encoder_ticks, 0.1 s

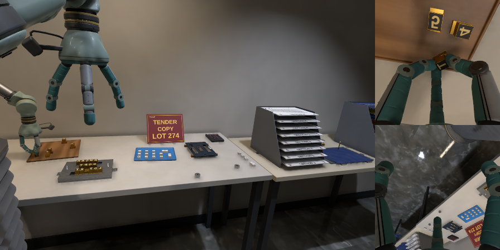R joints 120 35 -82 100 -114 140 108, 420 -166 411, 0 0 -100, 0 100 0, 142, tips 0 -82 147, 71 41 147, -71 41 147. L joints 51 113 -93 117 -110 57 -61, 163 575 33, 0 0 -100, 63 -78 0, 11, tips 0 23 149, 6 -6 146, -6 -6 146. Torso joints 408. Base. Camera 415 -653 519, 42 86 -29, 90 -43 6
3414,2450,1111,3187,752,3640,3273,142,0,-82,147,71,41,147,-71,41,147,2633,3336,994,3381,801,2697,1352,11,0,23,149,6,-6,146,-6,-6,146,408,0,0,2048

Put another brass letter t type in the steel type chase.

3414,2450,1111,3187,752,3640,3273,142,0,-82,147,71,41,147,-71,41,147,2631,3340,1001,3385,801,2704,1350,0,0,-4,135,-5,10,135,5,10,135,408,0,0,2048
